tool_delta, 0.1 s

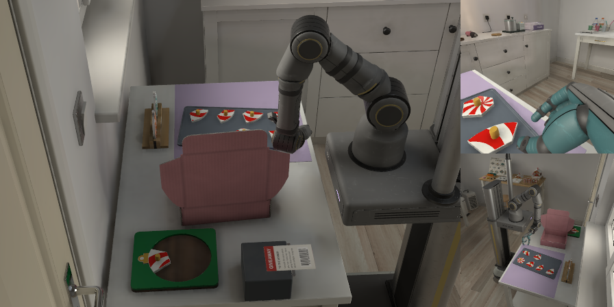R 177 1144 1465, -30 70 65, 90 0 43, 14, tips 13 20 105, 13 58 105, 6 36 62. Base. Camera 1200, 0 64 77, 100 1 0

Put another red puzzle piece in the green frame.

R511500527500500500501t500500500i500500500m500500500 B500500500
